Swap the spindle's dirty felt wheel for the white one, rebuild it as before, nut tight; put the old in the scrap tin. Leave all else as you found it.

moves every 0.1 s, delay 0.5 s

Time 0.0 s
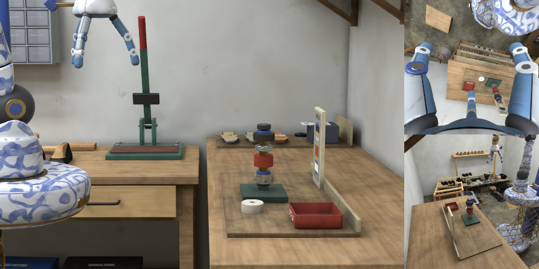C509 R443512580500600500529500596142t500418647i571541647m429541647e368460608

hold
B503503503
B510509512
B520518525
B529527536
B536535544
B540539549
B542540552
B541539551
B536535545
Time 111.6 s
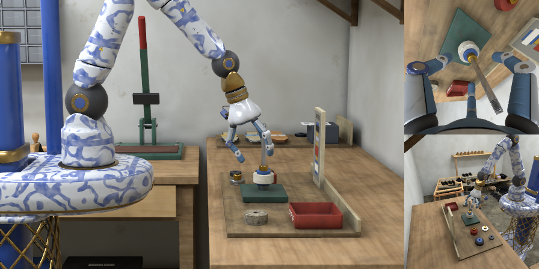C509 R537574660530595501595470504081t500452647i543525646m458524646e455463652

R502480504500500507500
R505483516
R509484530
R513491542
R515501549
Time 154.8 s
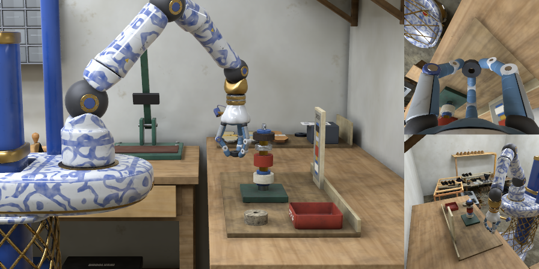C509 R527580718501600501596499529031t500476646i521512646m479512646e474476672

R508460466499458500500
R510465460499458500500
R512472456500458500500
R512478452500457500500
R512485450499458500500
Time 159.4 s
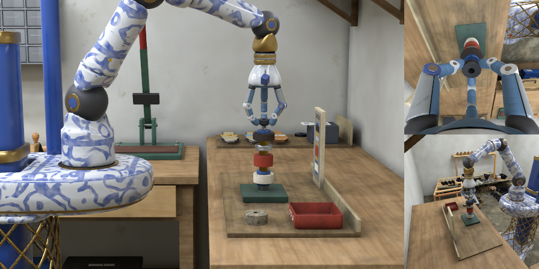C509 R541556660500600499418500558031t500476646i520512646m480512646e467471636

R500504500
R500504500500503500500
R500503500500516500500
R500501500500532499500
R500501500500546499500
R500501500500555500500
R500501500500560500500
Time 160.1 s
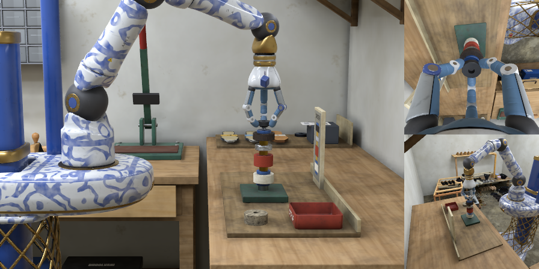C509 R541558660500600499419500559031t500476646i520512646m480512646e467472636

R500501500500561500500
R500501500500561500500
R500501500501561500500
R500501500500561499500
R500501500500561499500
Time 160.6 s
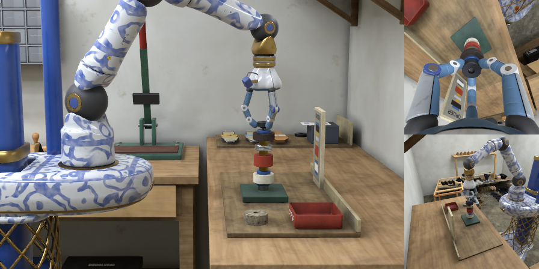C509 R541558660501600499489501599031t500476646i520511646m480512646e466470642

R500502500500560500500
R500501500501560500500i480491490m519489490
R500501500500560499500e499499506
R500501500500560499500
R500501500500560499500
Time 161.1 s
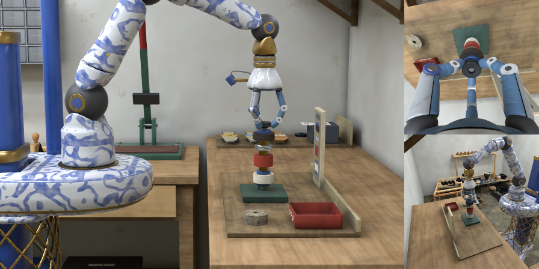C509 R541558660501600499578501562031t500476646i520511646m480512646e465468648

R500502500500561500500
R500502500500560500500
R500502500500560499500
R500501500500561499500
R500502500500561499500
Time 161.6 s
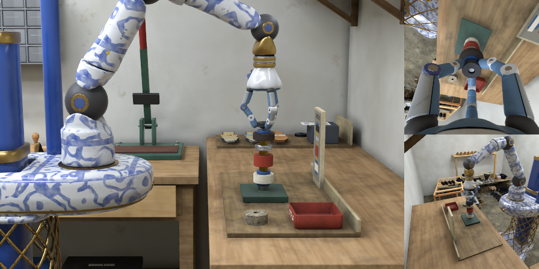C509 R541558660500600499586499449031t500477646i520512646m480512646e465468652

R500502500500561499500
R500501500500561499500
R500502500500561500500
R500502500500560500500
R500502500500552500500
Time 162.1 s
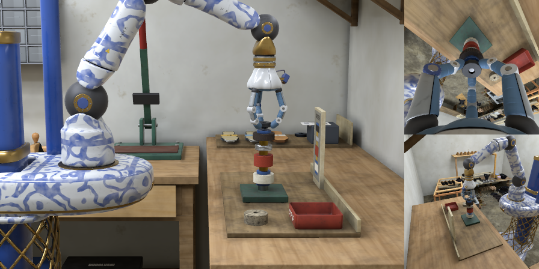C509 R541558660500600499493499400031t500477646i520512646m480512646e465468657

R500502500500541499500
R500501500500524500500
hold
hold
hold
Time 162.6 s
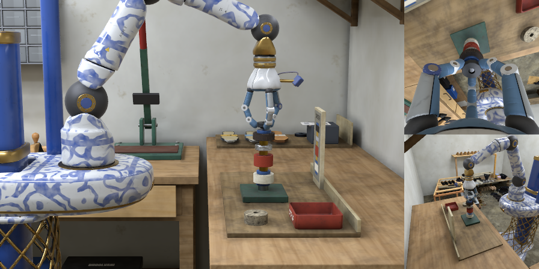C509 R541558660500600499409500458031t500477646i520512646m480512646e465468662

Rt500507497i489495496m510494496
Rt500501500i499500500m501500500
R500500500t500499500i501500500m499500500
R500500500500497500500t500498500i501501500m499501500
R500501500500484500500t500498500i501501500m498501500
R500502500500468500500t500497500i502501500m498501500
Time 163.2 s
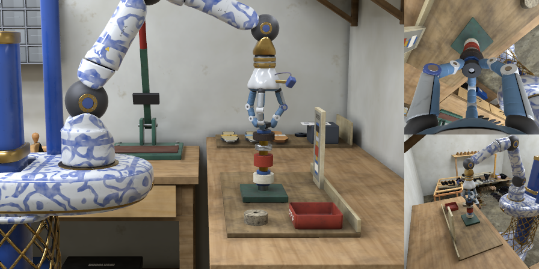C509 R541558660500600499402500478032t500476646i521512646m479513646e465468663

R500501500500453500500t500495500i505502500m495502500e500499490
R500500500499445500500i505502500
R500499499499441501500i503502500
R500500500500439501500
R500500499500439501500
R500499499500440500500
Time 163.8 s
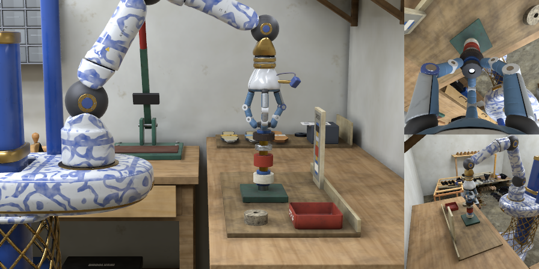C509 R541558660501600499427500432042t500471646i525514646m475515646e465468661

R500499500500441501500
R500500500500440501500
R500500500500440501500
R500499500500440500500
R500499500500439500500
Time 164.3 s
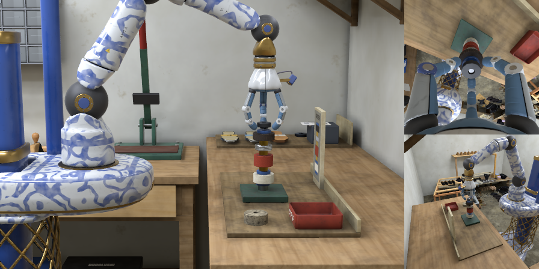C509 R541558660501600498517498401046t500469646i527516646m473516646e465468656

R500500500500439501500
R500500500500440501500
R500500500500440501500e501502487
R500499500500439500500
R500499499500440500500
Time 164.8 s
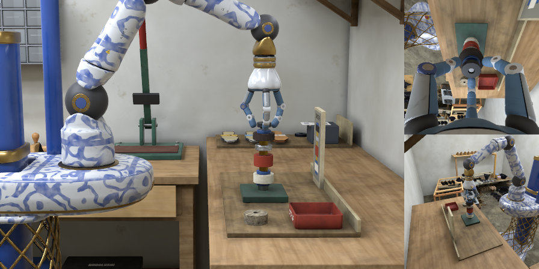C509 R541558660501600499598499482046t500469646i527516646m473516646e465468652

R500500500499440501500
R500500500499440501500
R500499500500440500500
R500499500500440500500
R500500500500440500500
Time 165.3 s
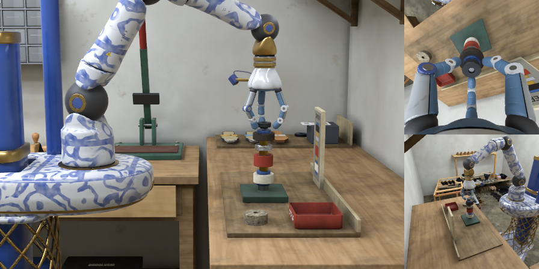C509 R541558660501600499568500573046t500469646i527516646m473516646e466469646

R500500500500442501500
R500499499500448500500
R500499500500459500500
R500500500500476500500
hold
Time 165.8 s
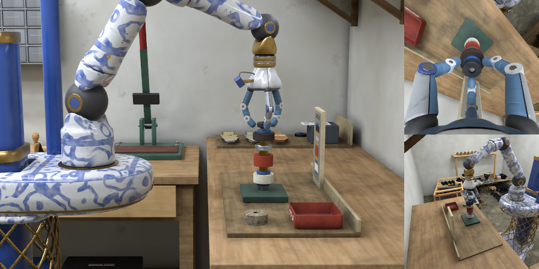C509 R541558660500600499456501590046t500469646i527516646m473516646e467470641

hold
hold
Rt500505500i496497500m504498500
Rt500510500i491494500m509495500
Rt500502499i497498499m503498499
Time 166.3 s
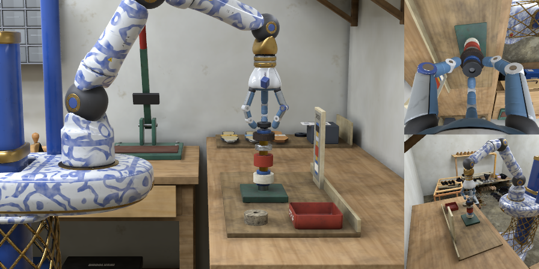C509 R541558660500600499418501557046t500469646i527516646m473516646e467471637

Rt500507497i490494496m510494496
Rt500510496i486492493m514492493
Rm514492494
R500499500500508500500i485492494m514492494e500500499
R499499500500524500500t500509497m515492494
R499500500500540500500t500510496i484492493
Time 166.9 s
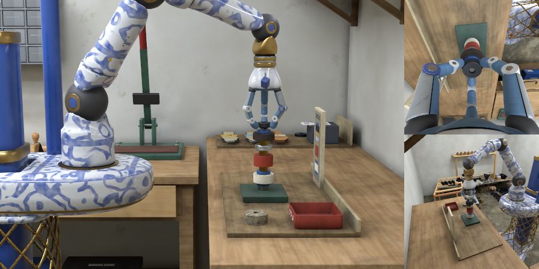C509 R541558660500600499418501558036t500474646i523513646m477513646e467471637

R500500500500552500500m515491493
R500500500500558500500t500512495i482492491m517490491
R500500501500559500500t500513494i480491490m518489490
R500500501500560499500
R500500500500560499500m518490491
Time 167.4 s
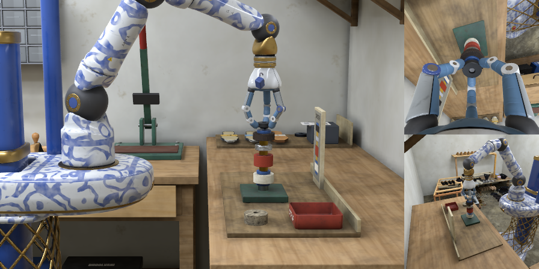C509 R541558660500600499449501586032t500476645i522511646m479512646e467471639

R500500500500561500500
R501500501501561500500
R501500501501560499500
R500500500500560499500i480493491
R500500500500560500500
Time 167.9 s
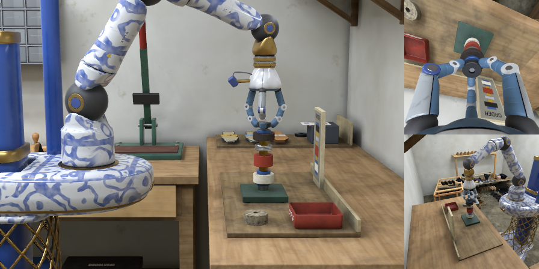C509 R541558660501600498543501590032t500477645i522511646m479511645e466469645

R501500500500560499500e500500506
R501500500500560499500
R501500500500560499500
R501500500500560499500
R501500500500561499500m519492491
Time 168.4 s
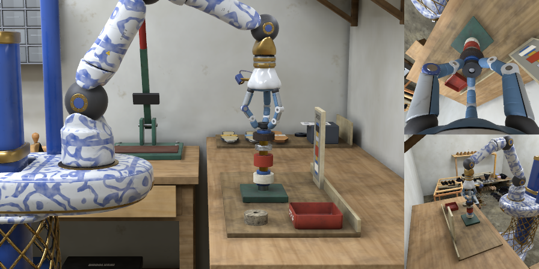C509 R541558660500600499600500490032t500476645i521511646m479511645e465468651

R501500500500561499500
R500500500500560499500
R500500500500560499500
R500500500500561499500
R500500500500560500500
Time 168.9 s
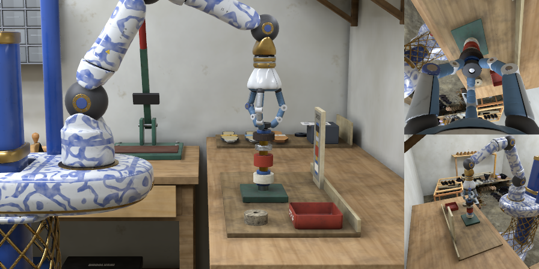C509 R541558661500600499536499407032t500477645i521512646m478511645e465468655

R500500500500560500500
R500500500500556499500
R499500500500548499500
R499500500500533500500
R499500500500515500500
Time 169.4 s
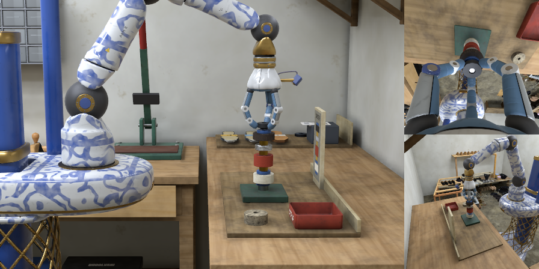C509 R541558661500600499433499426032t500477645i522512646m479512645e465468660

hold
Ri479492490
hold
Rt500506498i489496496m510495496
R499499500t500499500i500499500m501500500
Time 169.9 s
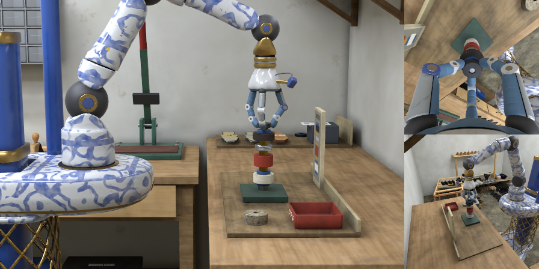C509 R541558660500600499402500478032t500477645i522512646m479512645e465468663

R499498500i501500500m499500500
R500498500t500499500i501501500m499501500
R500499500500492500500t500499500i501502500m498501500
R500501500500476500500t500498500i502502500m498502500
R500501500500460500500t500497500e501499491
R500501500500449501500i502502500m498502500
R500500499500442501500t500497500m498501500
R500500500500440500500t500498501i501501500
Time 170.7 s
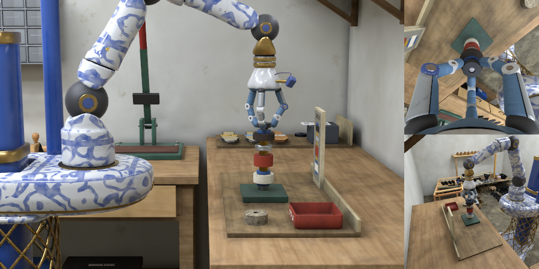C509 R541558661500600499403500477037t500474645i524512646m477513646e465468663

R500499500500439500500t500498501i501501500m498501501
R500500500500440500500
R500500500500440501500t500499500
R500500500499440501500t500499500
R500500500500440500500
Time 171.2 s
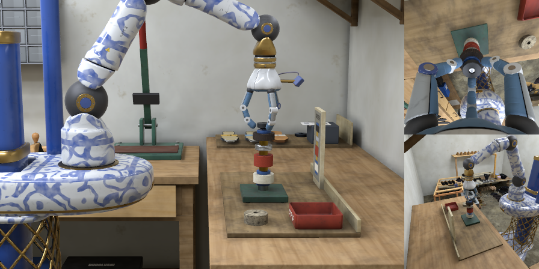C509 R541558661500600499453499412043t500471646i526515646m475515646e465468658

R500500500500440500500
R500499499500440501500
R500500499500440501500
R500500499500440501500
R500500500500440500500e501502488
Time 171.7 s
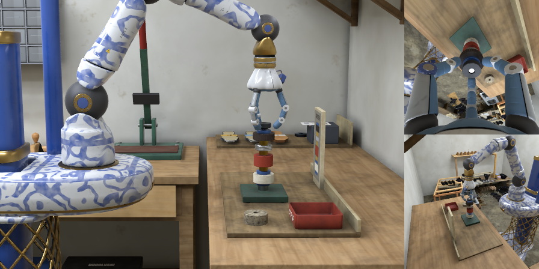C509 R541558661500600499566499425046t500469646i527516646m473516647e465468654

R500499500500439500500
R500500500500439501500
R500500500499440501500
R500500500499441500500
R499499500500440500500
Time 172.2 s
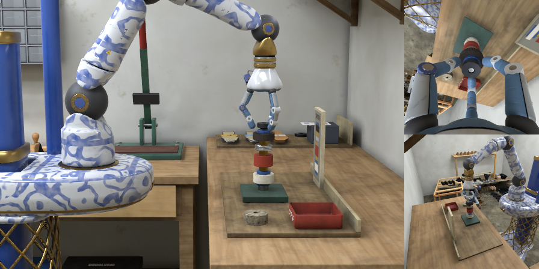C509 R541558660500600499599500514047t500469646i527516646m473516647e466468649

R499499500500440501500
R500500499500439501500
R500500500500440500500
R500500500500445500500e502505485
R500500500500453500500
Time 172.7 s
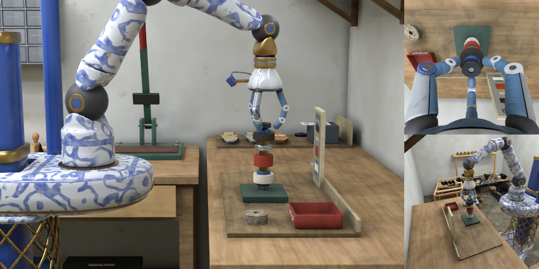C509 R541558660501600499531501595047t500469646i527516646m473516647e466469644

R500500499500467500500
R500499500500485500500
hold
R500500500500500500500
R500500500
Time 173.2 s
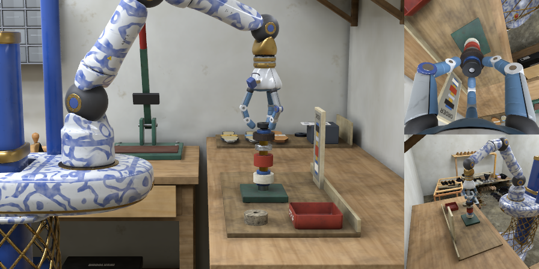C509 R541558660500600499427501568047t500469646i527516646m473516647e467472637

Rt500505500i495497500m505497500
Rt500511500i491495500m510494500
Rt500502499i496498499m504497498
Rt500508497i490494496m511493495
Rt500512495i483490492m517490491
Rt500516494i480489490m521488490
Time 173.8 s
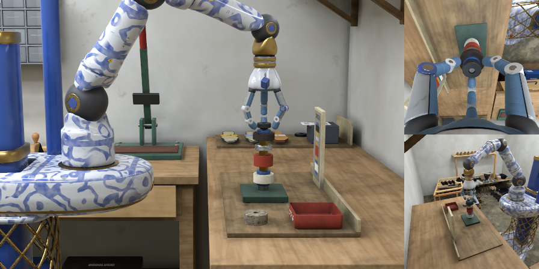C509 R541558660500600499418501557045t500469646i526515646m473515647e467472636

R500499500500509500500t500514495
R500500500500524500500
R500500500500539500500
R500500500500551500500m519489490
R500500500500558500500
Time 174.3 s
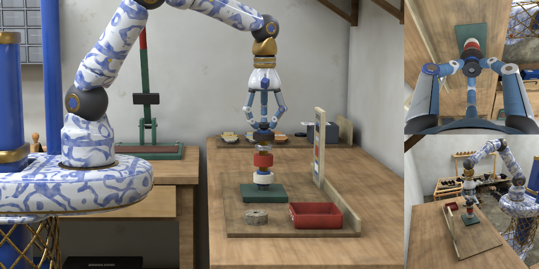C509 R541558660500600499418501558031t500477645i521512646m479512646e467472636

R500500500500560500500
R500500500500561499500
R500500500500561499500
R500500500500560500500
R500500500501560500500
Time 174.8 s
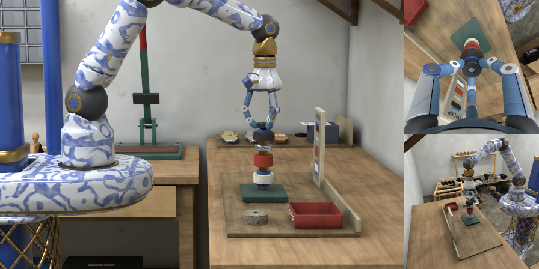C509 R541558660500600499479501598031t500477646i521511646m480512646e467470641

R500500500500560499500
R500500500500560499500i480491490
R500500500500560499500
R500500500501560499500
R500500500500560499500
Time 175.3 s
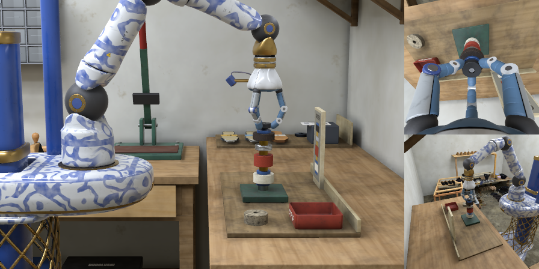C509 R541558660500600499578501562031t500477646i521511646m480512646e466469648

R500500500500561500500e500499505
R501500500500560499500
R501500500500560499500
R500500500500560499500
R500501500500561499500
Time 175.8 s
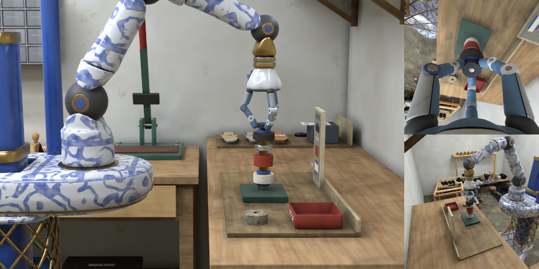C509 R541558660500600499591499458031t500477646i521512646m480512646e465468653

R500500500500561499500
R500500500500560499500
R500500500500560499500
R500500500500561500500
R500500500500555500500
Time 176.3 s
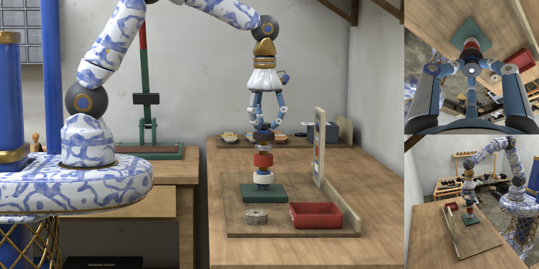C509 R541558660500600499504499400031t500477646i521512646m480512646e465468657

R500500500500547500500i480492491m519488490
R500500500500533499500
R500500500499515500500
hold
R500500500500500500500
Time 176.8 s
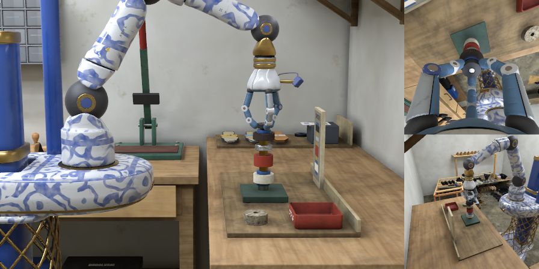C509 R541558660500600499413500450031t500477646i521512646m480512646e465468661

hold
hold
Rt500507497i490495496m510494496
R500499500t500499500i499500500m501500500
Ri501500500m499500500
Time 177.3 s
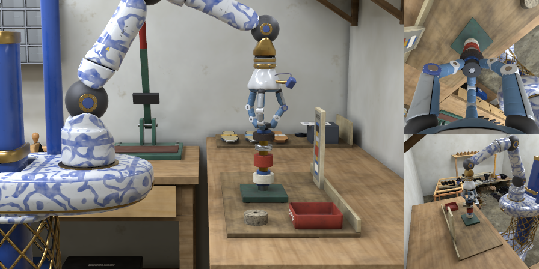C509 R541558660501600499402500478031t500477646i520512646m480511646e465468663

R500499500500497500500t500499500i501501500m499501500
R500500500500484500500t500498500i501501500m499501500
R500501500500469500500t500497500i502501500m498501500
R500501500500454501500t500495500i505502500m496503500
R500500500499445501500
R500500500500441500500t500497501m497502500
R500500500500440500500
